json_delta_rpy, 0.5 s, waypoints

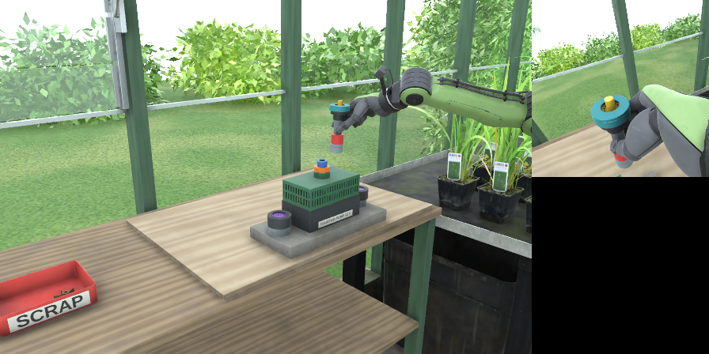R 523 -360 253, 69 24 -68, 41 -91 9, 14, tips 14 32 124, 23 61 125, 6 61 125, -10 43 56. Base. Camera 224 755 486, 40 -87 -31, -91 -41 -2

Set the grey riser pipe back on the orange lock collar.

{"arm": {"position": {"x": 2.6, "y": 104.7, "z": 16.6}, "rotation": {"roll": 0.0, "pitch": 2.0, "yaw": 9.8}, "grip": 0.00, "thumb": {"thumb_x": 1.9, "thumb_y": 20.0, "thumb_z": -7.0}, "index": {"index_x": -1.2, "index_y": -9.2, "index_z": -3.6}, "middle": {"middle_x": 0.6, "middle_y": -8.6, "middle_z": -3.9}, "ring": {"ring_x": 0.0, "ring_y": -0.4, "ring_z": 0.3}}}
